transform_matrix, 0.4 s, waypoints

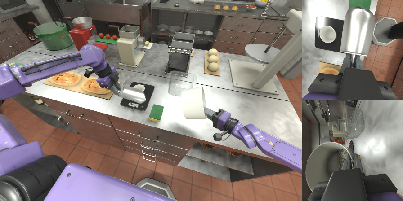R 523 -126 107, 55 79 -27, 2 -34 -94, 11. L 486 309 152, 9 -24 -97, -100 0 -9, 17. Camera 124 22 613, 60 18 -78, 28 -96 0
right matrix: 0.833 0.024 0.552 0.523 -0.513 -0.337 0.789 -0.126 0.206 -0.941 -0.269 0.107; gripper: 0.011
left matrix: -0.019 -0.996 0.085 0.486 -0.972 -0.002 -0.235 0.309 0.235 -0.088 -0.968 0.152; gripper: 0.017

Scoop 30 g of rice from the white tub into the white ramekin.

right matrix: 0.830 0.049 0.555 0.522 -0.438 -0.558 0.704 -0.128 0.344 -0.828 -0.442 0.101; gripper: 0.000
left matrix: -0.018 -0.993 0.120 0.494 -0.982 -0.005 -0.189 0.245 0.188 -0.121 -0.975 0.169; gripper: 0.000
